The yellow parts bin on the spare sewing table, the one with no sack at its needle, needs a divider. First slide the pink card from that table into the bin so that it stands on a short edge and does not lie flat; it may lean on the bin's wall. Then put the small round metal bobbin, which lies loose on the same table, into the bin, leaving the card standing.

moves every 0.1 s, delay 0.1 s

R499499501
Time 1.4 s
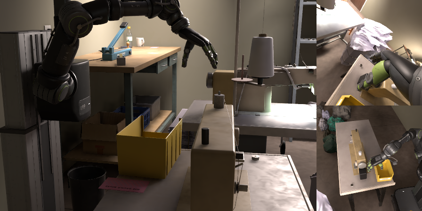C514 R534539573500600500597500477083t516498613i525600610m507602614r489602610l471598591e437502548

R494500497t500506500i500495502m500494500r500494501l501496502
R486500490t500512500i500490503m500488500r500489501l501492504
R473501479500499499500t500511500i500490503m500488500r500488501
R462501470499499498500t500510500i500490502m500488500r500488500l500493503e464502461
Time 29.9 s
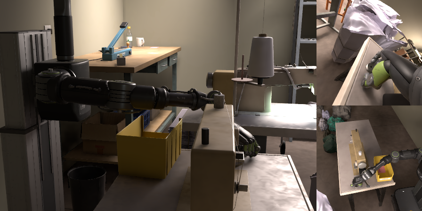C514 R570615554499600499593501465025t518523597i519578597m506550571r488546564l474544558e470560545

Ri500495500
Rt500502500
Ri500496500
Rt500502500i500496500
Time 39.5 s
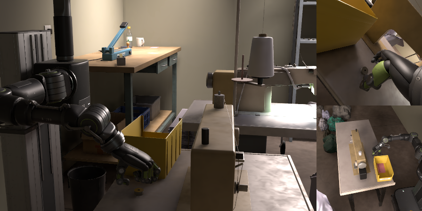C514 R486608484500600500600500506032t519517599i519582597m506550570r488547564l474544558e388558504

hold
R500499501
hold
hold
hold
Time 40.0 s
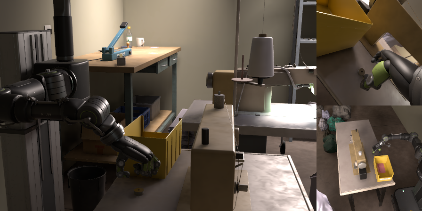C514 R486603484500600500600500506031t519519598i519582597m506550570r488547564l474544558e388558504

hold
hold
R501500501
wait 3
Rm499498500
hold
Rm499501503
Rm499501503
Rm500501503
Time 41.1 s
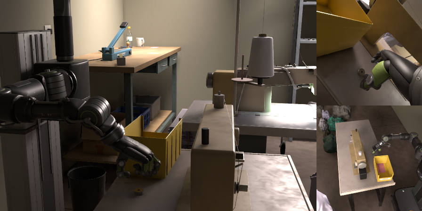C514 R487603484500600500600500506030t519519598i519582597m506548570r488547564l474544558e388558504

Rm500501503
hold
Rm500501503
Rm500501503
Rm500501503
Rm500501503
Rm500502503
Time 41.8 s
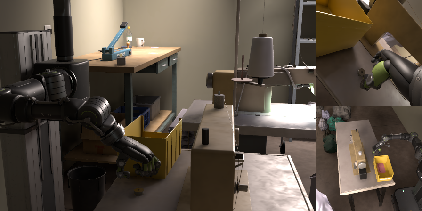C514 R487603484500600500600500506031t519519598i519582597m505551579r488547564l474544558e388558504

Rm500502503
Rm500499497r499498499
Rm500499497r499500502
Rm500499497
Rm500499497r499500503
Rr499501503
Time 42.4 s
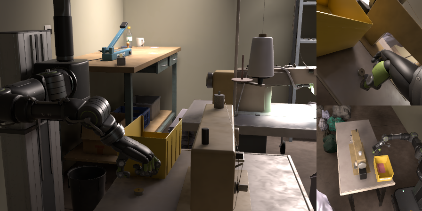C514 R487603484500600500600500506031t519519598i519582597m505551577r487546564l474544558e388558504

Rm500499497
Rm500499497r500501503
hold
Rm500499497r500501503
Rr500501503
Rm501499497
Rm501499497r500501503
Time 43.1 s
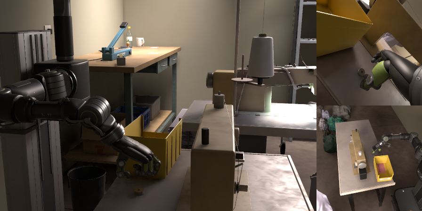C514 R487603484500600500600500506030t519519598i519582597m505549571r486547570l474544558e388558504

hold
R501497501500499500500m500499493r500504507
R501489501499496500500m500499494r500505507
R501478501499492501500r500505507
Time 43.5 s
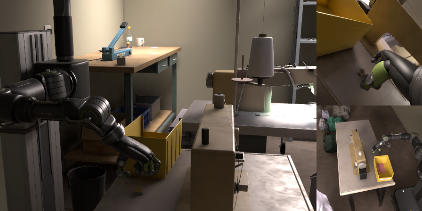C514 R487602484500600500600500507030t519519598i519582597m506547565r487550577l474544558e388558504

R500466502499488501500r500506507
R500458503499484502500r500507507
R500460507499481502500r500507506
R500467511498480502500r500508506
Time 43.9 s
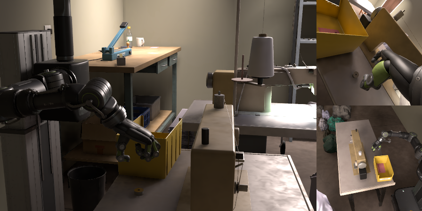C514 R487589485499600498597502524029t519519598i519582597m506547562r487558586l474544558e392557503

R500474514498480502500r500509506
R500477515498480502500r499509505
R501482520499480503500r499510504
R503487525499480502500r499510504
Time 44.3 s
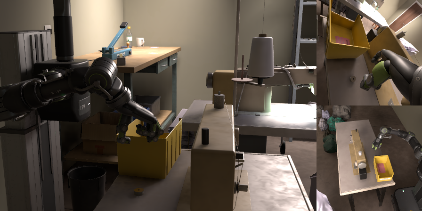C514 R486579490497600495587505550029t519519598i519582597m506547562r486568593l474544558e398555502

R504491530498480502500r499511503
R504494533498480502500r500511502
R503495533499480502500r500511501
R503495534499480502500r499512501
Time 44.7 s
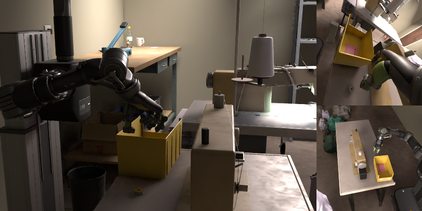C514 R488576499496600492572508569029t519519598i519582597m506547562r485580597l474544558e404554501

R504497538499480502500r499512500
R504499544498480502500r499512499
R504503548498480502500r499511499
R504505551499481502500r500508499
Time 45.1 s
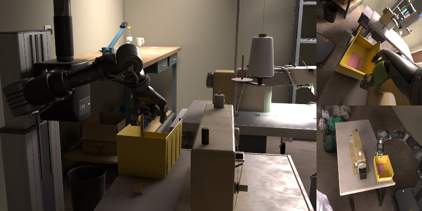C514 R489575516496599489548512587029t519519598i519582597m506547562r484597597l474544558e409552501

R504511550499483502500r500506500
R504517546499486502500r500505500e517502501
R505528537500492501500r500504500
R505536529r499504500
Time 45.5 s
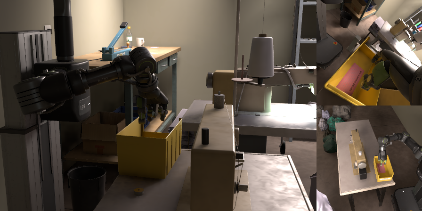C514 R491581535496599486527515595029t519519598i519582597m506547562r484606597l474544558e416551501

R504539518r499504500
R502537510r500504500
R500530504r500504500
R500521501r500504500
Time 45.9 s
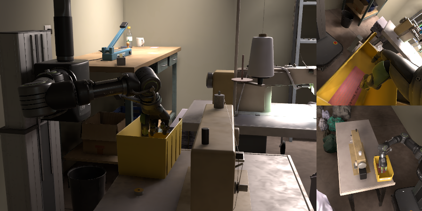C514 R492596541496599487526514596029t519519598i519582597m506547562r483611597l474544558e418553501

R500511500r500504500
Rr500504499
Rr500504499
Rr499504499
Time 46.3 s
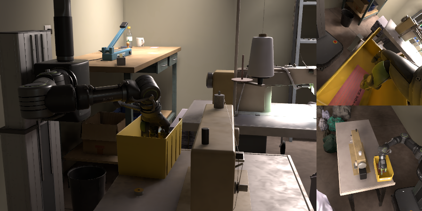C514 R492600541496599487526514595029t519519598i519582597m506547562r483617596l474544558e418554501

Rr499504499
Rr500504499
Rr500504498
R499502501r500504498
R499508500499500500500r500504498
R498514499498500500500r500504498
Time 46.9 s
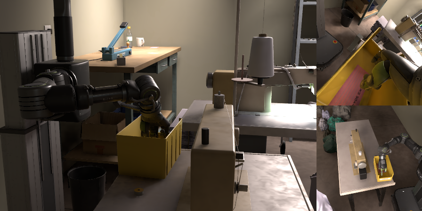C514 R492600541496599487526514595029t519519598i519582597m506547562r483624594l474544558e418554501

R498519498498500501500r500504498
R498520498498500501500r499504497
R499520498498500500500r499504496
R499517499r499503497
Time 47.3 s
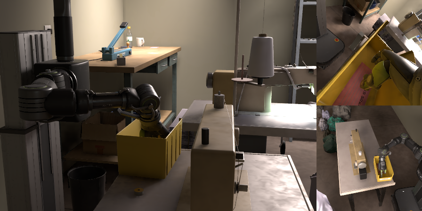C514 R492608540495599484526516595029t519519598i519582597m506547562r482630590l474544558e417555501

R499513499r500502498
R499509500
R500506500
R500503501
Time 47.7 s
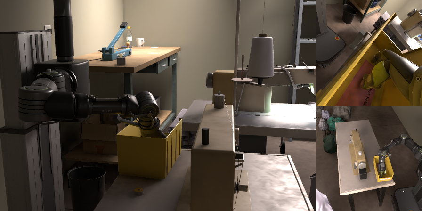C514 R491613539496599484527517595029t519519598i519582597m506547562r482632587l474544558e417556501

hold
hold
R499501498501500500500
R499501497502500500500
R498501496
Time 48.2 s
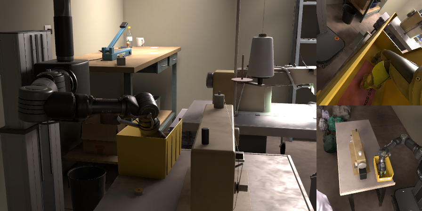C514 R491613539496599484526516595029t519519598i519581597m506547562r482632587l474544558e417556501

R498501497
R498501496
R499501497
R499501497
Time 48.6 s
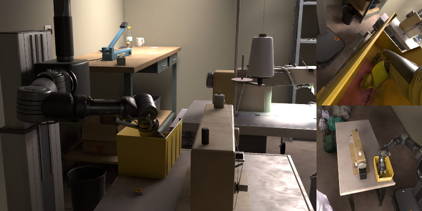C514 R491613538496599486526514595029t519519598i519582597m506547562r482632587l474544558e416557501

hold
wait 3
R500500499
R499500498
hold
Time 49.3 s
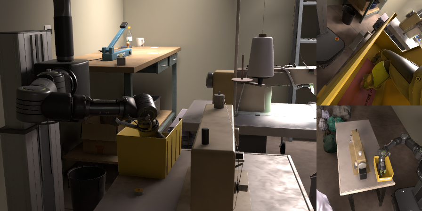C514 R491613537496599486526514595029t519519598i519582597m506547562r482632587l474544558e416557501

R499499498
R500497499
R500494499
R500492500
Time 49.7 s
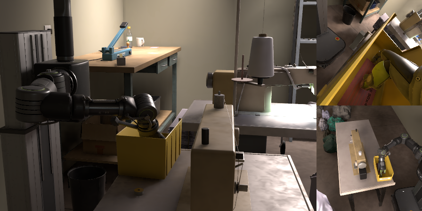C514 R490613536496599486526515595030t519519598i519582597m506547562r482632587l474544558e415556501

R499491500
R499490499
R500490499
R500492499
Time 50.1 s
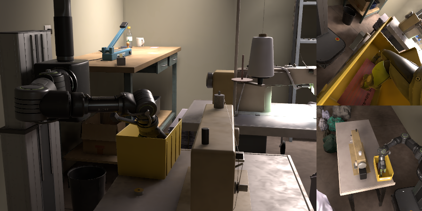C514 R490610536496599486526515595030t519519598i519583597m506547562r482632587l474544558e415556501

hold
hold
hold
R500496500
R499493500499500500500
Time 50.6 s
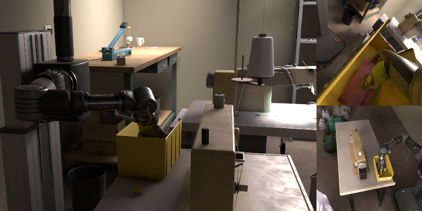C514 R490608535496599486526515595030t519519598i519582597m506547562r482632587l474544558e415556501

R499490499498500500500
R499489498497500501500
R499487497496500501500
R499486497496500501500
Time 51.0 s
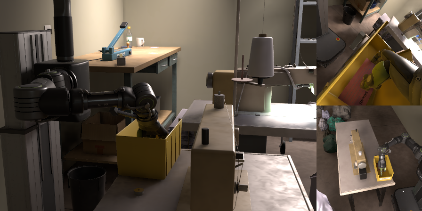C514 R490605535496599484527516595030t519519598i519582597m506547562r482632587l474544558e414555501

R499486497497500501500
R499487496497500501500
R498487495497500501500
R498487494497500501500
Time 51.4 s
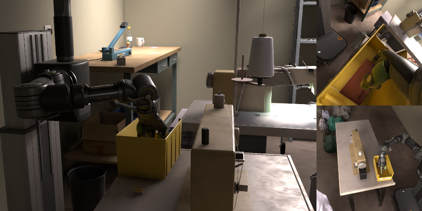C514 R490600533494598480526521594029t519519598i519582597m506547562r482632587l474544558e415554501

R498488494497500501500
R498489495497500501500
R498490495497500501500
R499492496
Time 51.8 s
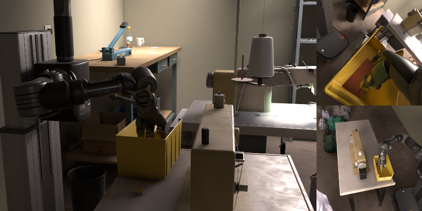C514 R489595530493597475526526593029t519519598i519582597m506547562r482632587l474544558e415553501

R499495498
R500498500499500500500
hold
hold
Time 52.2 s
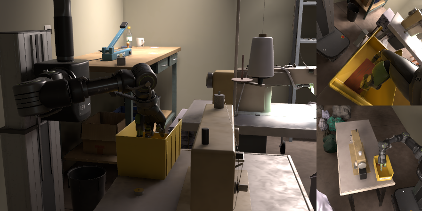C514 R489593529493596474526527593029t519519598i519582597m506547562r482632587l474544558e415552501

hold
Rt502514502r503495506
Rt503521501r505496505
Rt502518502r505492508
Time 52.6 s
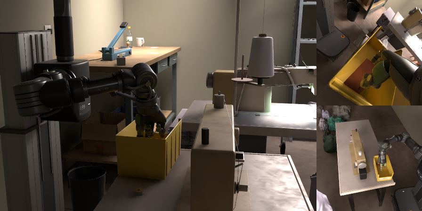C514 R489593529493596473526528593023t519525599i519582597m506547562r483630590l474544558e415552501

Rt502518500r504488510
Rt502516499r502488509
Rt502512500r501487508
Rt501506502r500487507
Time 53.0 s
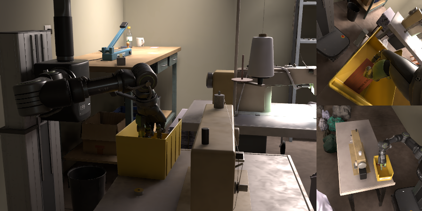C514 R489593529493596473526528593001t522547600i519582597m506547562r488617601l474544558e415552501

Rt500501504r500486506
Rt500499505r500486505
Rt499498505r501487504
Rt499497505r501490503
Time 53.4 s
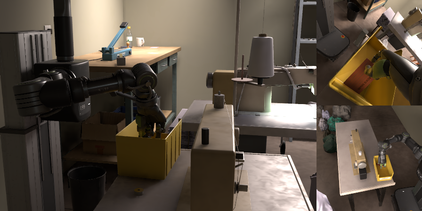C514 R489593529493596473526528593000t522550605i519582597m506547562r488600609l474544558e415552501

Rt499497504r500494502
Rt499497503r500497501
R499498500t499497503
R499496498t500497502
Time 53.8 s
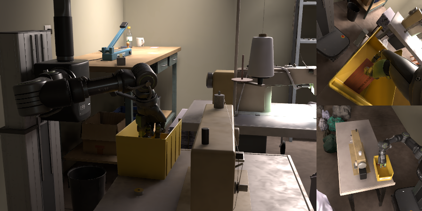C514 R489593529493596473526528593002t521546610i519582597m506547562r489592611l474544558e415552501

R498493495t500497502
R498492494
R497492493t500498501
R497492492t499498501
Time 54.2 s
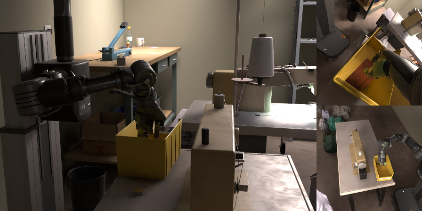C514 R488590527493596473526528593006t521542612i519582597m506547562r489592611l474544558e415552501

R497492492
R498493492
R498494493t500499500
R498495494
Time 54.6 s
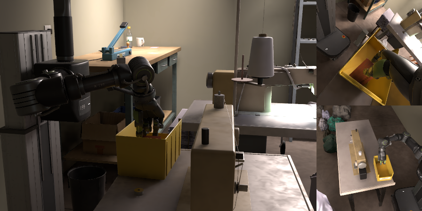C514 R487588524493596474526527593007t520541613i519582597m506547562r489592611l474544558e414552501

R498497496
hold
hold
hold
Rr500490500
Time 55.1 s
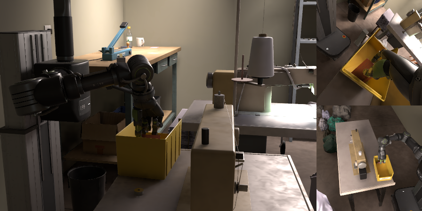C514 R487586522493596473526528593008t520540613i519582597m506547562r489592611l474544558e413552501

Rr500485501
Rr500485500
Rr500490499
hold
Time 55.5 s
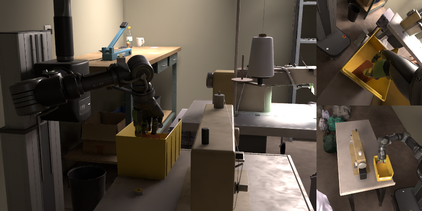C514 R487587522493596473526528593008t520540613i519582597m506547562r489576612l474544558e413552501

Rr500498500
hold
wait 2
Ri504495504r500491500
hold
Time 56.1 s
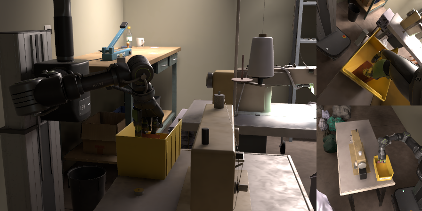C514 R487587522493596473526528593008t520540613i519582597m506547562r489573612l474544558e413552501

Ri504494503
Rt500500501i503494503
Ri502494502
Rt500499500i501494502
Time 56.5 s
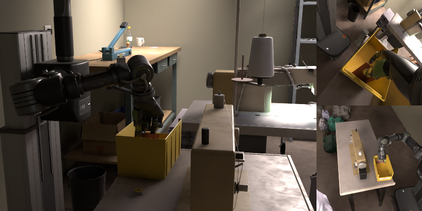C514 R487587522493596473526528593005t520540613i524575602m506547562r489565612l474544558e413552501

Rt500499500i500494502
Ri499494501
Ri499494501
Ri499494501
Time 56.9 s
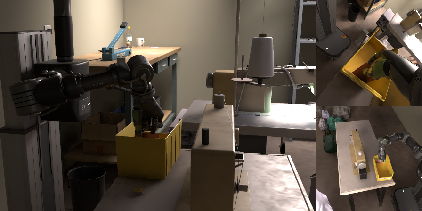C514 R487587522493596473526528593001t520539614i524567604m506547562r489564611l474544558e413552501

Ri500494501
Ri500493500
Ri500493500
hold
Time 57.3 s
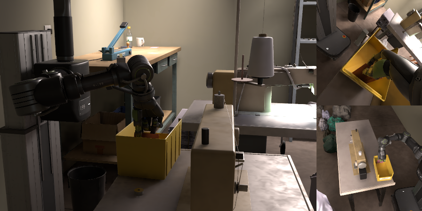C514 R487587522493596473526528593000t520539614i524559606m506547562r489564611l474544558e413552501

Ri500498501
Rt501506499i500493499r500495500
Rt502512497r500494500
Rt502511497i500493499
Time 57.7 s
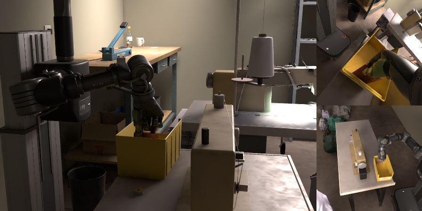C514 R487586522493596473526528593000t520539614i524555606m506547562r489563612l474544558e413552501

Rt502512496
Rt502514495
Ri498494499
Rt502515495
hold
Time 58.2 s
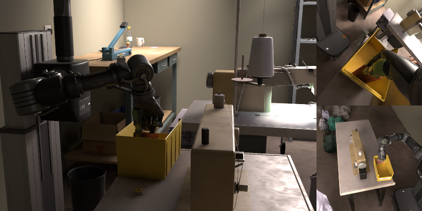C514 R487586522493596473526528592000t521540614i525554609m506547562r489558611l474544558e413552501

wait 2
R500498501501500500500
R500496501503499499500
R500493501506499498500
R500491500508500497500
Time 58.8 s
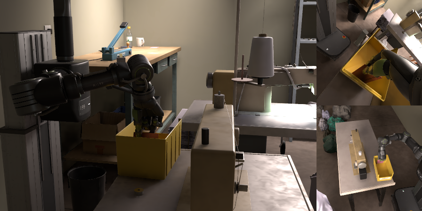C514 R487586522493596474526527593000t521541614i525555610m506547562r489559612l474544558e413552501

R500492500509500497500
R500493499509500498500
R500496500506500499500
hold
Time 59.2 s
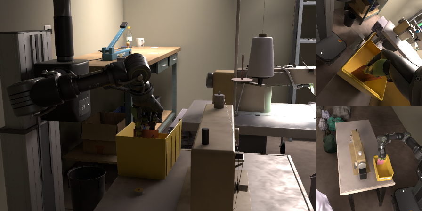C514 R487583522496599486526514595000t521541614i525555610m506547562r489559612l474544558e412552501

hold
hold
R499501499499502500500
R498502497498505500500
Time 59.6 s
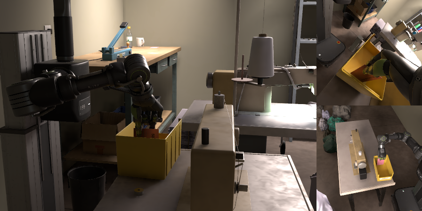C514 R487583522497599488526512596000t521541614i525555610m506547562r489559612l474544558e411552501

R498502498
R498503499499503501500
R500503501
R500503501
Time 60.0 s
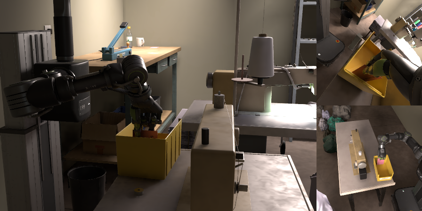C514 R486584521496599487531514594000t521542614i525555610m506547562r489559612l474544558e410553500

hold
hold
R500500501
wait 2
Rt499492499i499494498
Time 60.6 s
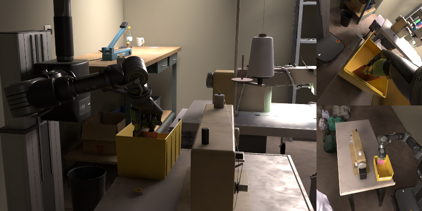C514 R486585521495599487531514594000t521542614i525555610m506547562r489559612l474544558e410553500

Rt499494499r500499499
Rt499494498i498494498
Rt499491498i499494498
Rt499492500i499495498r500501500
